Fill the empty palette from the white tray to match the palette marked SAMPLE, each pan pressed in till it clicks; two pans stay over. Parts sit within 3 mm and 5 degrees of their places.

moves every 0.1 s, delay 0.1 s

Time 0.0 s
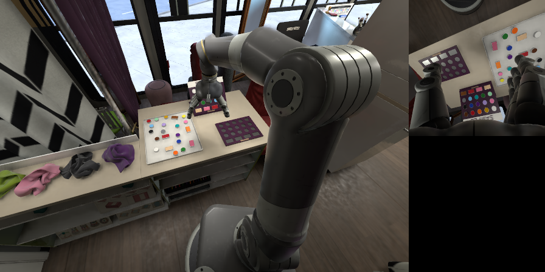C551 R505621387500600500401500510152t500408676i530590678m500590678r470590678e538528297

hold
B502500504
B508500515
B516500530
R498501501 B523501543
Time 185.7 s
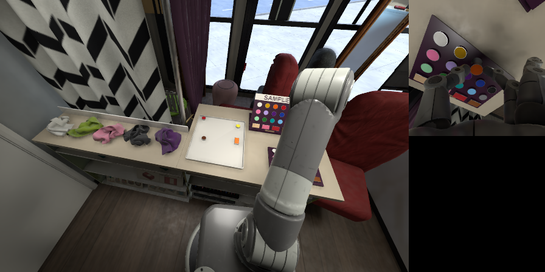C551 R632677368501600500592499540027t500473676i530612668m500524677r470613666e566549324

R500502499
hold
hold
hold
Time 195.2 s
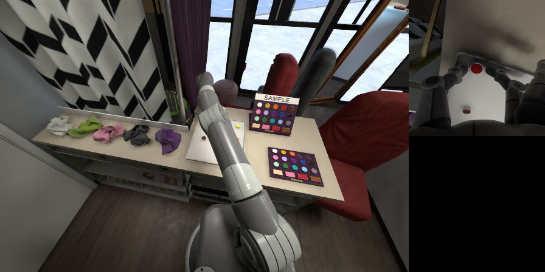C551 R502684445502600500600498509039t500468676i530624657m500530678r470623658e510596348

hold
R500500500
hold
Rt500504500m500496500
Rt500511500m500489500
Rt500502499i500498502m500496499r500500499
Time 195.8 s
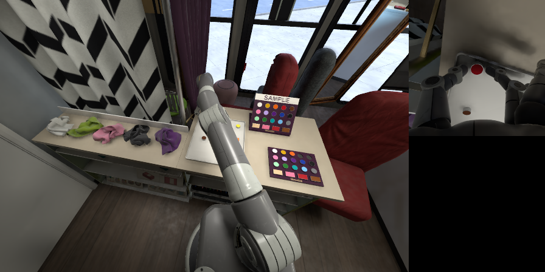C551 R502684445502600500600498509035t500469676i530624657m500528678r470623658e510597348

Rt500502500i500501500m500498500r500502498
Rt500501499i500499500m500497499r500502498
Rt500503500i500497502m500496500r500501499
R500498500i500496503m500496499r500499501
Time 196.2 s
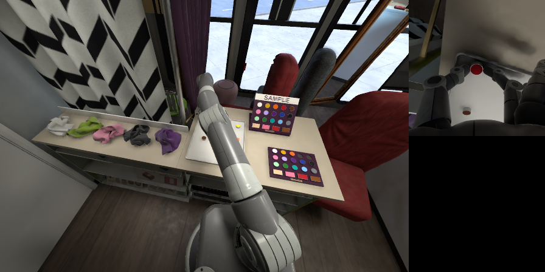C551 R502684445502600500600498509028t500473675i530622659m500524678r470621660e510597348

R500490500i500499501r500498501
R502482498500499500500i500502499r500499501
R512479489500498500500t500503499
R523482479500498500500i500501499r500497503e492458483
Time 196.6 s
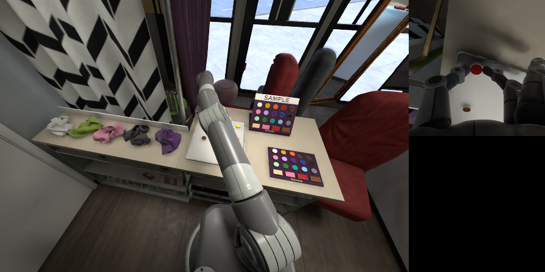C551 R503680445502600500600498510027t500473676i530617663m500523678r470619662e510594348

R532488472500497500500r500499501
R537495467500497500500i500498501
R539499465500498499500
R540500464499498499500i500497502
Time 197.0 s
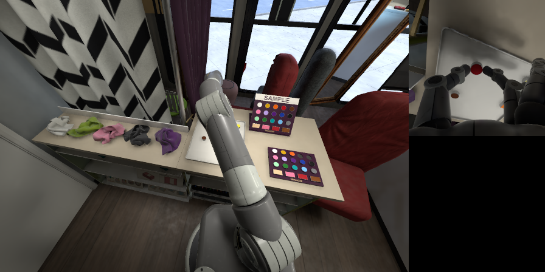C551 R516675433501600501599499514026t500474676i530618663m500523678r470618663e509575339

R540500463499497499500i500496502
R541500464499497500500
R541499464499497500500
R541499464499498499500
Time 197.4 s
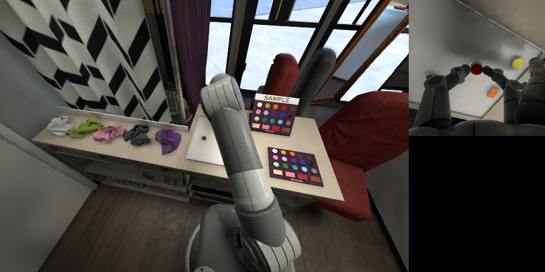C551 R533675417501600501598499518026t500474676i530613666m500523678r470618663e514560331

R541500465499498499500
R542500467499497499500
R544500471499497500500
R546499473499498500500
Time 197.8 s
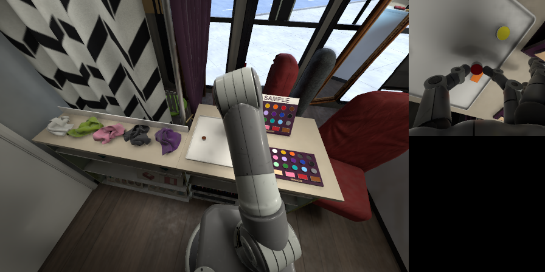C551 R554675400502600501597498523026t500474676i530612666m500523678r470618663e524549325

R548500476500498500500
R550500480500497499500
R551500481499497499500e521498501
R550500482499498500500e522500501
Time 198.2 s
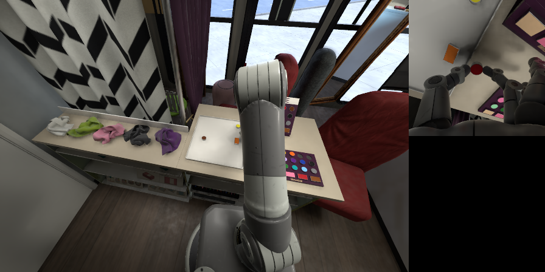C551 R576675390502600501596498527026t500474676i530612666m500523678r470618663e535546324

R550500481500498500500e525500501
R551499481500497500500
R550499482500497499500
R550500482500498499500
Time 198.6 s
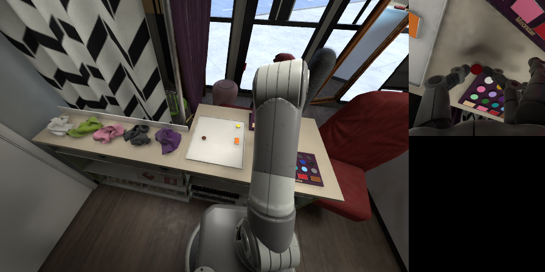C551 R598675382501600501595499531026t500474676i530612666m500523678r470618663e546545324

R550500482500498500500
R551500481500498500500
R551500482500497499500
R550500482500497499500
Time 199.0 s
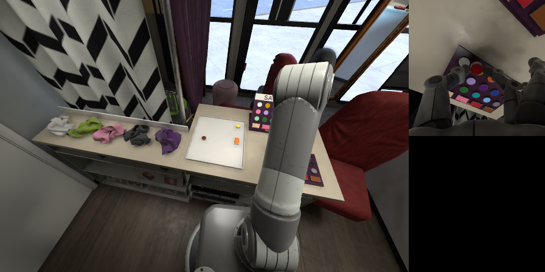C551 R621675374501600501594499534026t500474676i530612666m500523678r470618663e559547324

R545500483500498500500
R540501485500498500500
R530503489500497499500
R521506493500497499500
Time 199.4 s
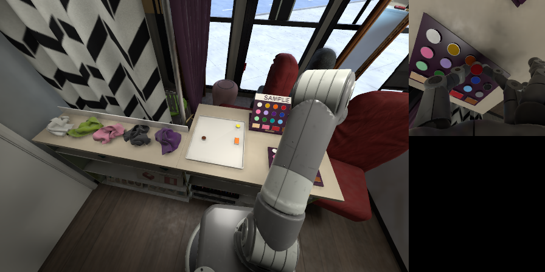C551 R638675368501600500593499538026t500474676i530612666m500523678r470618663e568550324

R511507497
R504506498
R500504500
R500502500500499500500
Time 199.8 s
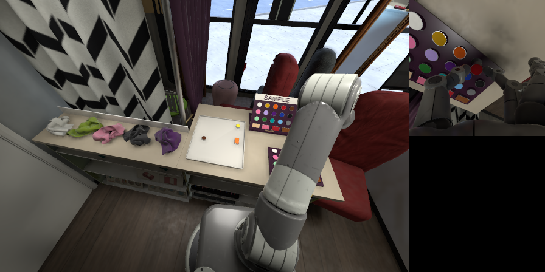C551 R644678366502600500592498540026t500474676i530612666m500523678r470618663e573552324

R500501500
hold
hold
R500505500
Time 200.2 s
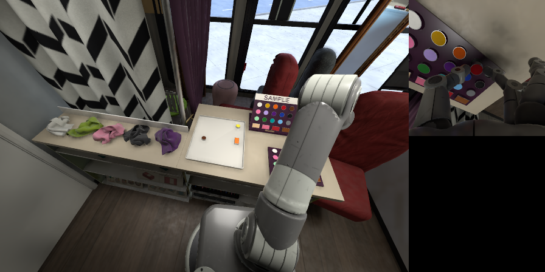C551 R644679366502600500591498541026t500474676i530612666m500523678r470618663e573553325

R500510500
R500510501
R500506501
R499503500
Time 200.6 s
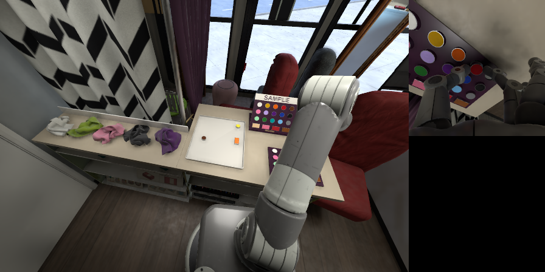C551 R644682366502600500591498541026t500474676i530612666m500523678r470618663e574555326

hold
hold
R500501500
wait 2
Rt500501500m500498500
Rt500499500m500499500
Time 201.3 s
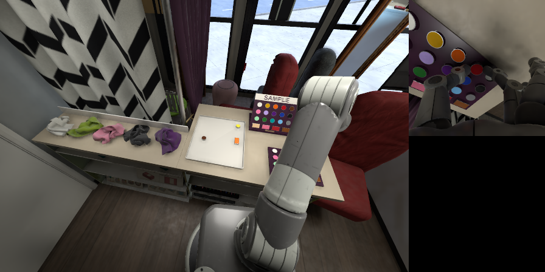C551 R644683366501600500591498541026t500474675i530612666m500523678r470618663e574555326

Rt500498500m500501500
Rt500497500m500503500
Rt500495500m500504499
hold
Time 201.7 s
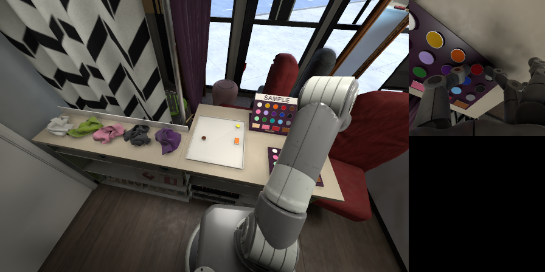C551 R644683366501600500591498541030t500473675i530612666m500526678r470618663e574555326

Rt500495501m500503500
hold
R500496500t500496501
R500489500
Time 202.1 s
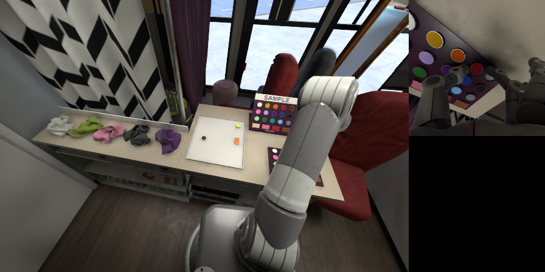C551 R644682366501600500591499541037t500469676i530612666m500529678r470618663e574554326

R508487503501500499500t500499500i500505497m500501500r500502498
R522493510502500497500i500507495r500504496
R525501511501500496500i500509494r500505495
R513507506i500507495r500505496
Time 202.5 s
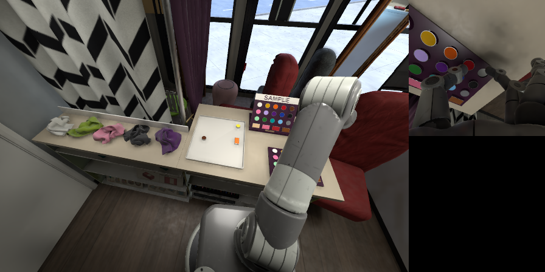C551 R650679369504600502591495541039t500467676i530617662m500530678r470618663e575555325

R503508501501500499500i500505496r500507494
R500508499r500505496
R500509500r500504496
R500509500r500502498
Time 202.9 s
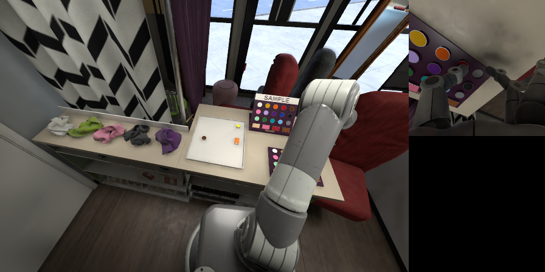C551 R652680370505600503591495541038t500468675i530624658m500530678r470623659e578557327

Rt500500501
hold
Rt500500502
R500503500
R499494500
